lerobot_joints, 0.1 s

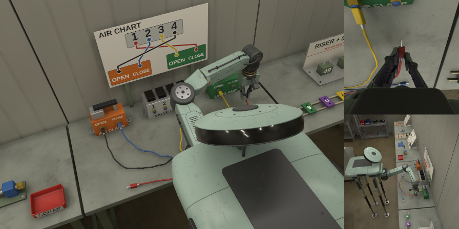R joints -7 108 87 88 -107 -93 -77, 659 -342 920, 3 0 -100, -8 -100 0, 14. Torso joints 601. Base. Camera -269 303 1996, 65 -19 -73, -36 -93 -7
{"j1.pos": -7.4, "j2.pos": 108.4, "j3.pos": 87.1, "j4.pos": 88.3, "j5.pos": -106.7, "j6.pos": -93.0, "j7.pos": -77.5, "grip.pos": 11, "t1.pos": 600.7, "forward.pos": 0.0, "left.pos": 0.0, "turn_left.pos": 0.0}

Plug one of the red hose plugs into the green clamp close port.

{"j1.pos": -6.7, "j2.pos": 107.1, "j3.pos": 89.1, "j4.pos": 83.5, "j5.pos": -105.1, "j6.pos": -92.4, "j7.pos": -77.4, "grip.pos": 0, "t1.pos": 600.6, "forward.pos": 0.0, "left.pos": 0.0, "turn_left.pos": 0.0}
